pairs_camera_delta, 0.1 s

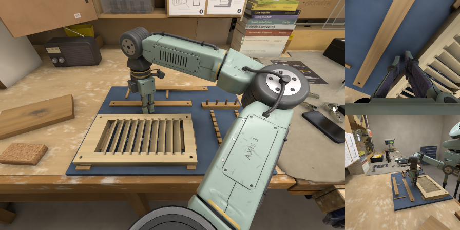R -101 -25 582, 0 72 69, 57 57 -59, 10. Base. Head 0 44. Camera 433, 0 -72 -69

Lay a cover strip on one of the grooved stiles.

position x=+0 y=-6 z=-3 grip=+1 | base forward=+0 left=+0 turn_left=+0.0 | head pan=+0.1 tilt=+0.0
